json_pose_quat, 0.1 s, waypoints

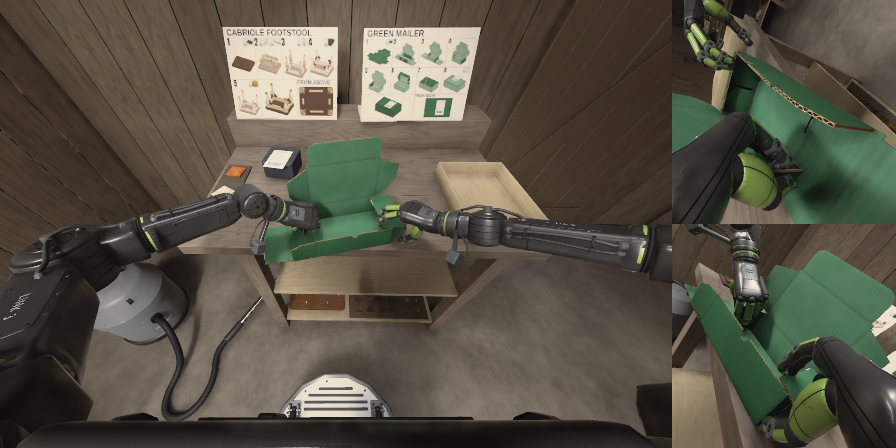R 495 -158 929, 28 37 -89, 53 72 46, 58, tips 15 12 124, 24 82 126, 6 87 125, -9 40 65, -22 39 60. L 541 84 879, 44 -1 -90, 3 100 0, 0, tips 13 -33 124, 22 -43 123, 5 -46 122, -10 -44 56, -22 -42 51. Base. Head 0 49. Camera 98 -2 1409, 66 0 -75, 0 -100 0
{"right": {"position": [0.495, -0.158, 0.929], "rotation": [0.077, 0.303, 0.923, 0.224], "gripper": 0.058, "thumb": [0.015, 0.012, 0.124], "index": [0.024, 0.082, 0.126], "middle": [0.006, 0.087, 0.125], "ring": [-0.009, 0.040, 0.065], "little": [-0.022, 0.039, 0.060]}, "left": {"position": [0.541, 0.084, 0.879], "rotation": [0.225, 0.017, 0.974, -0.002], "gripper": 0.000, "thumb": [0.013, -0.033, 0.124], "index": [0.022, -0.043, 0.123], "middle": [0.005, -0.046, 0.122], "ring": [-0.010, -0.044, 0.056], "little": [-0.022, -0.042, 0.051]}, "base": [0.000, 0.000, 0.000], "head": [-0.001, 0.851]}

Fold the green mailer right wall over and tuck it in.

{"right": {"position": [0.497, -0.167, 0.926], "rotation": [0.054, 0.211, 0.948, 0.232], "gripper": 0.063, "thumb": [0.015, 0.009, 0.124], "index": [0.023, 0.085, 0.125], "middle": [0.006, 0.088, 0.125], "little": [-0.021, 0.039, 0.060]}, "left": {"position": [0.538, 0.086, 0.866], "rotation": [0.213, 0.023, 0.977, -0.005], "thumb": [0.021, -0.074, 0.102], "index": [0.017, -0.028, 0.114], "middle": [0.005, -0.034, 0.114], "little": [-0.021, -0.041, 0.051]}, "base": [0.000, 0.000, 0.001], "head": [0.004, 0.838]}
